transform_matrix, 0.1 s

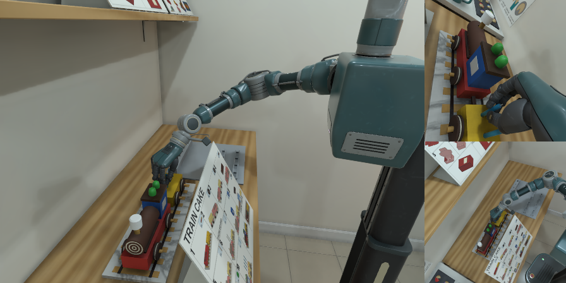R 577 34 105, 9 12 -99, 31 94 15, 1, tips 15 39 124, 24 55 125, 6 55 125, -10 41 62, -21 40 56. Base. Camera 191 674 615, 29 -86 -43, -94 -33 3
matrix: -0.946 0.311 0.093 0.577 0.321 0.939 0.123 0.034 -0.049 0.146 -0.988 0.105; gripper: 0.001; thumb: 0.015 0.039 0.124; index: 0.024 0.055 0.125; middle: 0.006 0.055 0.125; ring: -0.010 0.041 0.062; little: -0.021 0.040 0.056
base: 0.000 0.000 0.000

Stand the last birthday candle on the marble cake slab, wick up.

matrix: -0.946 0.311 0.093 0.577 0.321 0.939 0.122 0.034 -0.049 0.146 -0.988 0.105; gripper: 0.012; thumb: 0.015 0.032 0.124; index: 0.024 0.060 0.125; middle: 0.006 0.061 0.125; ring: -0.010 0.041 0.063; little: -0.021 0.039 0.059
